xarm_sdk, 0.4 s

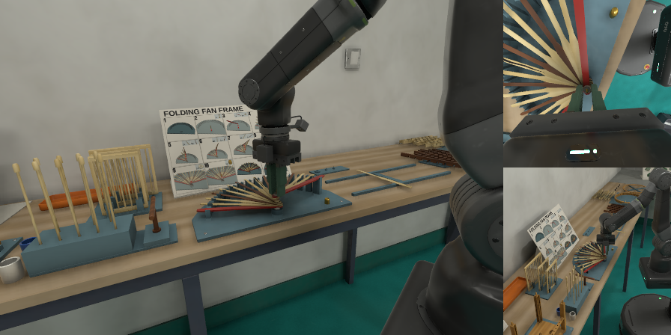R 438 20 60, -1 0 -100, -100 7 1, 16. Base. Camera 97 425 266, 70 -67 -27, -70 -71 -6
arm.set_servo_cartesian([437.6, 19.6, 60.3, 179.7, -0.2, -93.9])
arm.set_gripper_position(123)
base.move(0.0, 0.0, 0.0)

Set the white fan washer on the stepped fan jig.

arm.set_servo_cartesian([438.3, 19.8, 65.8, 179.8, -0.2, -93.9])
arm.set_gripper_position(67)
